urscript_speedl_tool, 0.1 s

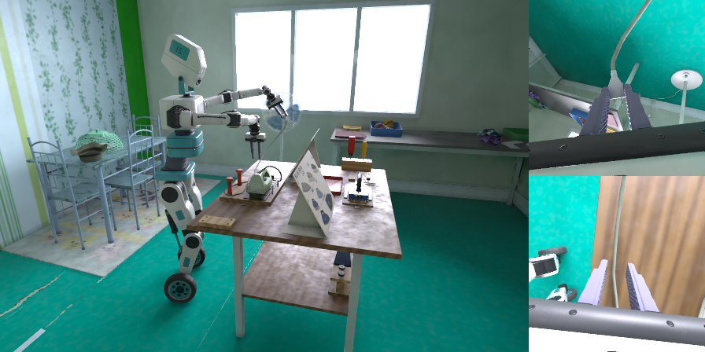R -54 593 2158, 5 99 15, 96 0 -28, 34. L 156 381 2602, 55 77 32, -83 47 29, 26. Base. Camera 679, 0 32 95, 100 0 0

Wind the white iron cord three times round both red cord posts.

speedl(in_tool([-0.027, -0.005, 0.140, 0.08, -0.02, -0.22]), a=5) # right
rq_move(188) # right
speedl(in_tool([0.000, 0.000, 0.000, 0.00, 0.00, 0.00]), a=5) # left
rq_move(222) # left
set_base([0.000, 0.000, 0.00])
